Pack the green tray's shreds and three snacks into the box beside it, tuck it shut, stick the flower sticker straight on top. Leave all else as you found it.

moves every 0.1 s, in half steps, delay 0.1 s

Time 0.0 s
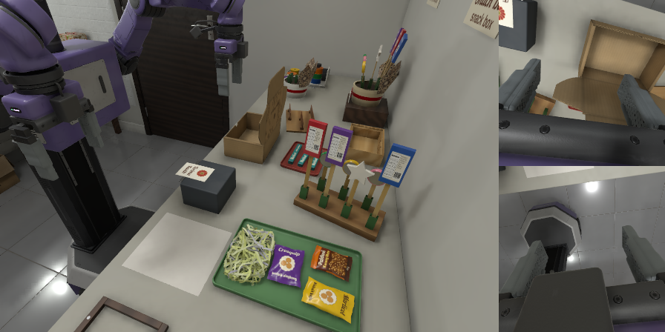C536 R423569348500600500471500404094e366500408 L489567435500600500529500596094e423518487

hold
R496508487500494500500 L501500508498508500500
R491522466500484500500 L504500523498522500500
R486534445500468500500 L507500533496540499500
R484542433500454500495 L506500537494556499497
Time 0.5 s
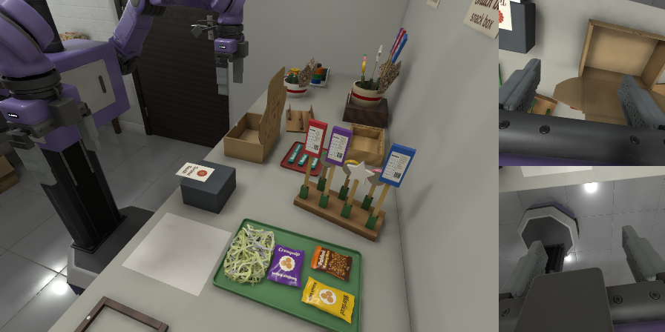C536 R422571345500600500476500403094e367500407 L489567437500600499535501594094e423517488

R483546428500444500500 L506500537492566497500
R483548426500438500494 L504500537492570497491
R482548424498434500500 L504500537492572497500
R482548422498432500494e500506423 L505500535492574499488
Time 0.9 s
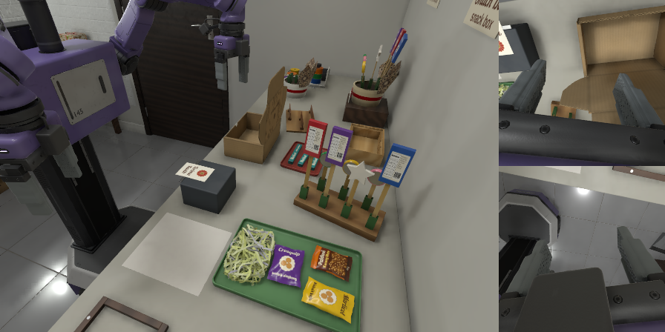C536 R420579334500600501506501400083e367500396 L490567443500600495566503575082e424514496

R482550422498432500500e500510423 L506500535492574499500
R482550422498432500496 L506502535492574499489
R480550422500432500500 L506502537492574497500
R480548422498432500500 L504500537492574497488
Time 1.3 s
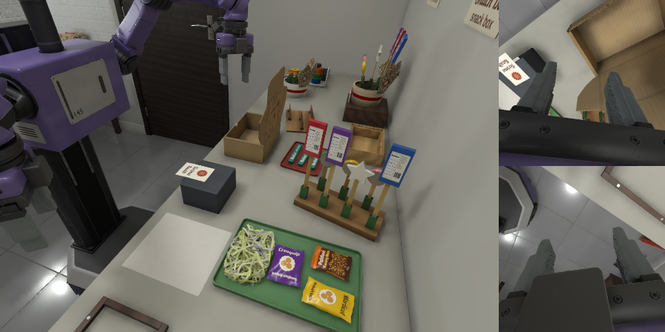C536 R417587321500600500543500410073e367501383 L491567448498600491591505542059e426514505

R479552418498438500500 L504498537492574497500
R480556410498448500500 L504500537492574499489
R480556412500464500500 L504500537492574499500
R481552418500480500500 L504502537492574499492
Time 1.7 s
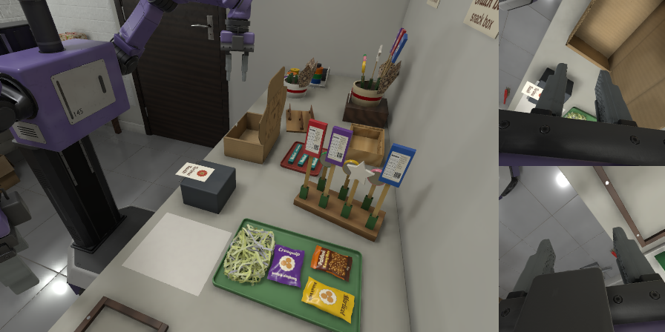C536 R414595308500600500570500429073e365505369 L492567454495599487600505501036e428515513

R485538439 L504502537492574499500
R492522464 L504500539492574497500
R496508485 L504500541492574497500
L505500543492572499500e518528537
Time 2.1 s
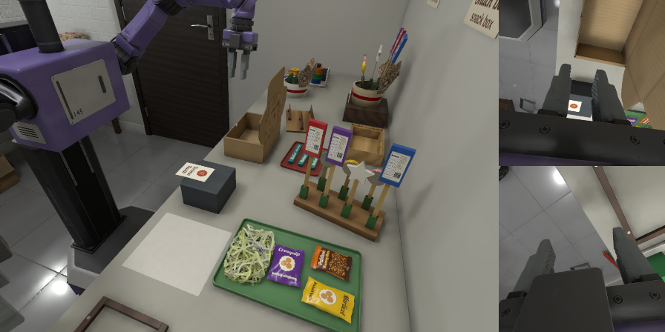C536 R412601298500600501574501433073e366511359 L492567460491599486592503460028e431518520

R500500500498500500500 L506500554494558499500
R500500500 L510502566
L509502560498516500500
L506500541
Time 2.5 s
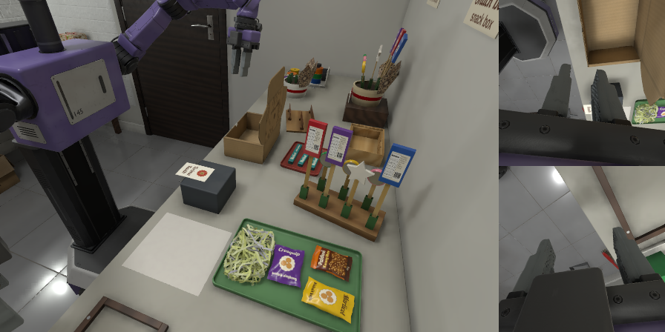C536 R412601298500600500574500433073e366511359 L493567469487598486576500435028e434522526

hold
L501500506
hold
hold
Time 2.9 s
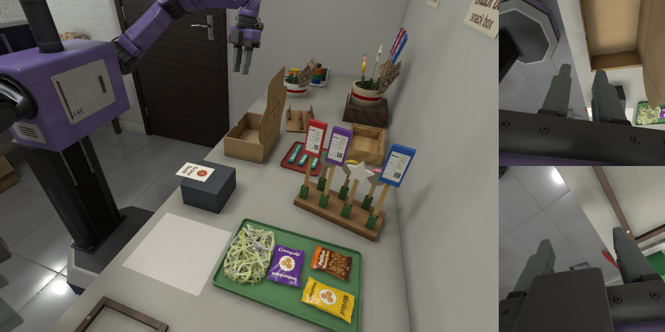C536 R411601298500600500574500433073e366511359 L494567473487598486575500434028e433522529

B500500502
B500500512
B500500530
R504498503 B500500547
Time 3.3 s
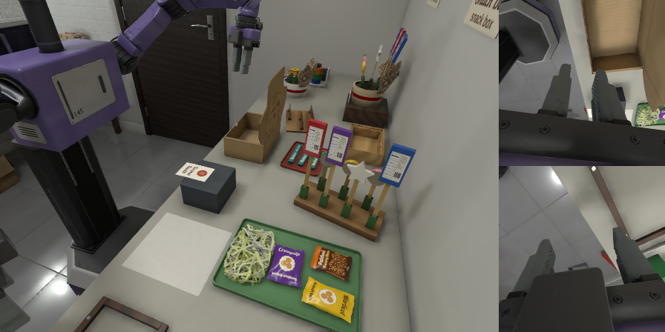C536 R415601299500600500576500435073e367511359 L494567476488598486577500436028e432522531

L501500506 B500500557
B500500557
B500500548
B500500533
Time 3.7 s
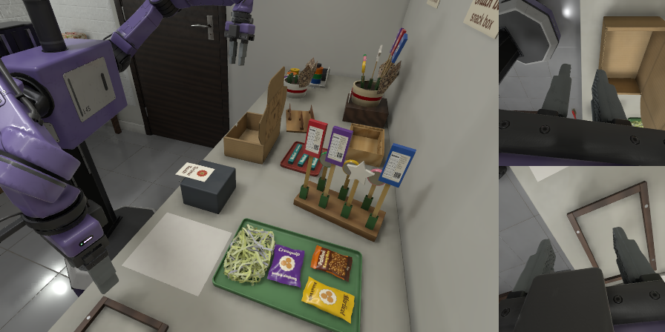C536 R441601314500600500585500448073e383511364 L489567501490598484586500449028e420522544

B501500515
R497502495 L501500494 B509500506
B522500509
B537501518
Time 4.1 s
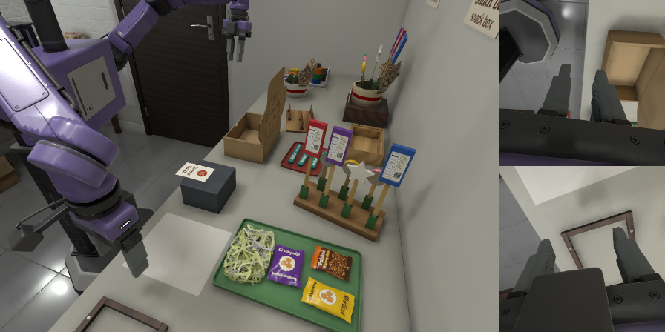C536 R449600318500600500588500452073e390511367 L488567507491598483589500454028e416522548

B549501525
L509506506 B555501527
B555501527
R498500500 B550501526
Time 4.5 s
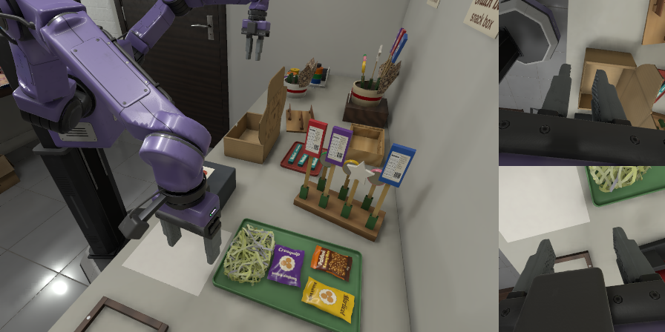C536 R482601326500600500591500459073e415511369 L508568517492598483592501460028e430522552

B540501520
B525500513
R494496499 L494498499 B510500504
hold
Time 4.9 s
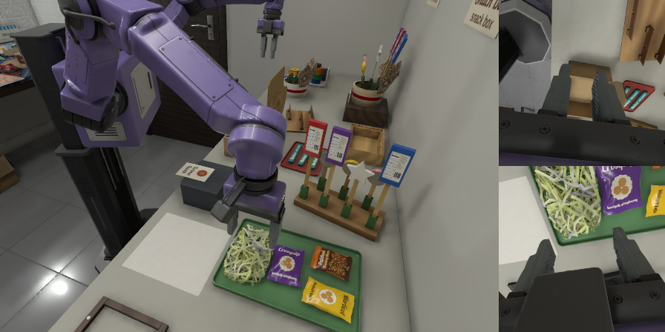C536 R505602333499600500593501464073e439511373 L520568526492598482594501465028e441522556

R490496496
hold
hold
hold
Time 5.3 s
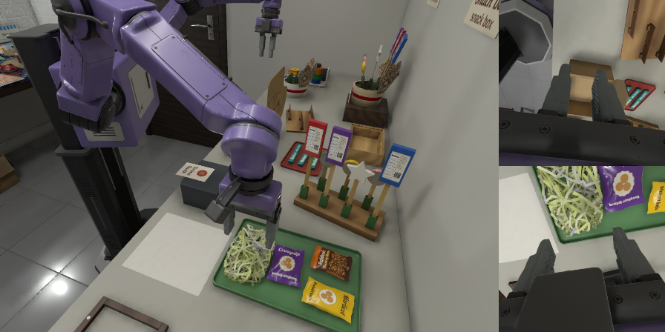C536 R503601332500600500593500463073e439511373 L518567525493598482594500465028e442522556

hold
hold
hold
hold
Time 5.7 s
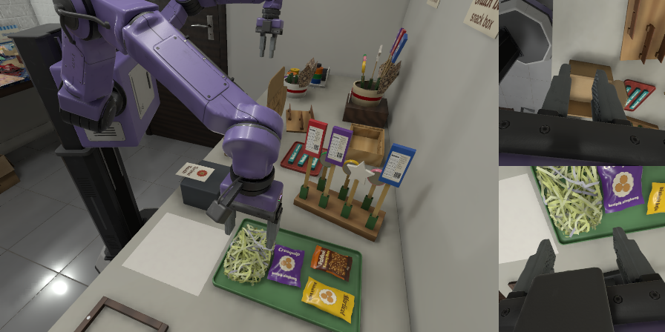C536 R503601332500600500593500463073e439511373 L518567525493598482594500465028e442522556

R502502500
R503516496500498500500 L492500499500498500500
R503530494 L486500498
R503542494 L486500498
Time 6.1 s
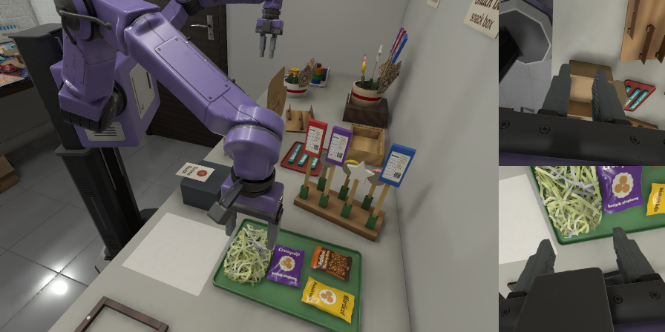C536 R503602332500600500593500464073e439511373 L518567525493598482594500465028e442522557

R503542496500498500500 L492500497500498500500
R502530498
hold
hold
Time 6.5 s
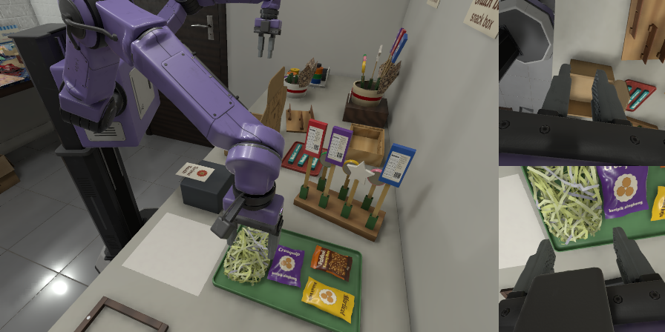C536 R504608331500600500594500465073e441513371 L517568524493598482594500466028e440522558

hold
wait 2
R501518518500498500500
R502538537
R504558553
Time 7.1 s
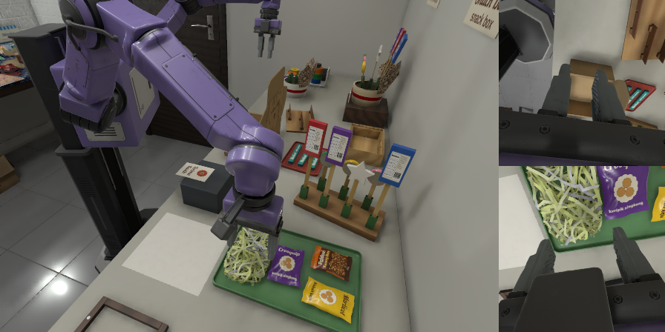C536 R504609332500600500594500465073e442514371 L517567524493598482594500466028e440521558

R505568556500498500500
R503568545
R502564529
R499558516
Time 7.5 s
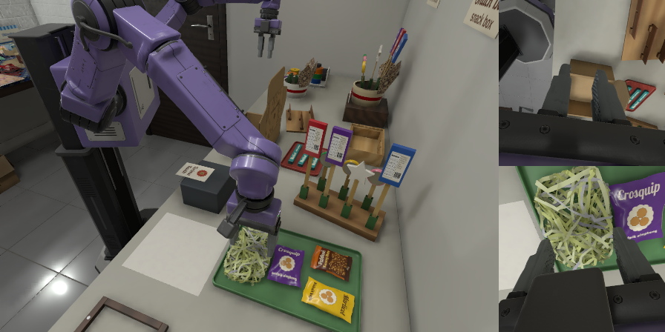C536 R505619340500600500594500466073e445515373 L517568525493598482594500466028e440521558

R499550506
R500536502
R500520500500498500490
R500506500500498500460
